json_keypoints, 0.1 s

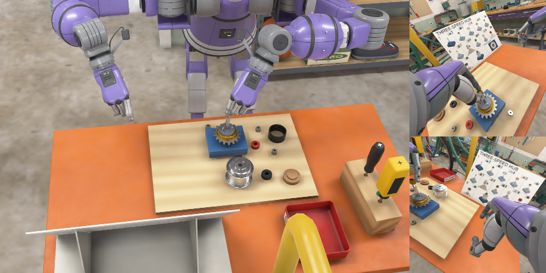R 474 -324 158, -5 26 -97, 98 18 0, 33, tips 15 14 109, 15 81 110, 6 43 74, -10 40 66. L 495 -58 160, -13 -28 -95, -91 42 0, 3, tips 15 -33 125, 16 -58 126, 6 -44 65, -10 -42 57. Camera 1424 -242 1119, -66 8 -75, 10 99 2
{"right": {"points": [479.4, -354.6, 273.8, 447.7, -328.4, 158.0, 499.9, -319.0, 158.0], "thumb": [15.0, 13.9, 109.3], "index": [15.2, 80.6, 110.3], "middle": [6.1, 43.4, 73.8], "ring": [-9.9, 40.3, 65.6]}, "left": {"points": [510.7, -24.5, 274.4, 485.0, -53.4, 160.2, 505.8, -63.2, 160.3], "thumb": [15.3, -33.0, 124.5], "index": [15.7, -57.8, 126.2], "middle": [6.4, -44.2, 64.7], "ring": [-10.2, -42.4, 57.2]}}

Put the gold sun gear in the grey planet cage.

{"right": {"points": [479.5, -354.5, 273.8, 447.7, -328.3, 158.0, 500.1, -318.9, 158.0], "thumb": [15.0, 13.7, 109.4], "middle": [6.1, 43.4, 73.9], "ring": [-9.9, 40.5, 65.2]}, "left": {"points": [510.8, -24.6, 257.9, 486.3, -54.2, 143.8, 504.4, -62.7, 143.8], "thumb": [16.1, -40.6, 122.4], "index": [16.8, -49.6, 123.7], "middle": [6.4, -44.1, 64.5], "ring": [-10.2, -41.6, 57.7]}}
